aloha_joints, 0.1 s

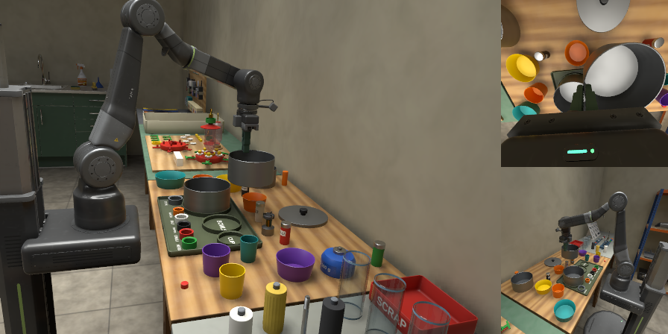R joints -15 25 84 0 71 16, 525 58 233, 0 0 -100, -1 -100 0, 4. Torso joints 480. Base. Camera 142 -1135 533, 31 91 -28, 95 -30 6
[-0.264, 0.440, 1.460, -0.004, 1.241, 0.276, 0.04, 0.480, 0.000, 0.000, 0.000]

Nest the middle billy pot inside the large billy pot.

[-0.373, 0.380, 1.545, -0.002, 1.219, 0.384, 0.00, 0.480, 0.000, 0.000, 0.000]
